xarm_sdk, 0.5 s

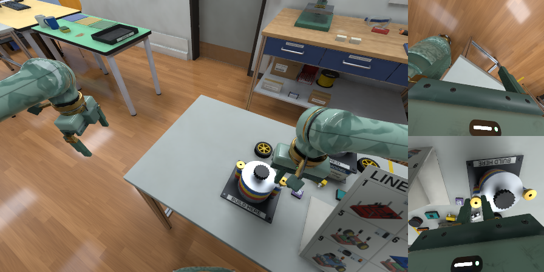R 354 -218 127, -1 0 -100, 36 93 0, 23. L 490 341 149, 1 0 -100, 100 -6 1, 110. Base. Head 0 50. Camera 144 0 568, 64 0 -77, 0 -100 0
right.set_servo_cartesian([354.1, -218.4, 126.9, -180.0, -0.4, 158.6])
right.set_gripper_position(178)
left.set_servo_cartesian([490.1, 341.3, 148.8, 179.6, 0.2, 86.3])
left.set_gripper_position(850)
base.move(0.0, 0.0, 0.0)
head.move(0.1, 50.0)

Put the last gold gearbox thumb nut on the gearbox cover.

right.set_servo_cartesian([354.6, -220.5, 116.5, -180.0, -0.4, 158.6])
right.set_gripper_position(1)
left.set_servo_cartesian([490.1, 341.3, 148.7, 179.6, 0.2, 86.3])
base.move(-0.1, 0.0, 0.0)
head.move(-0.1, 50.1)
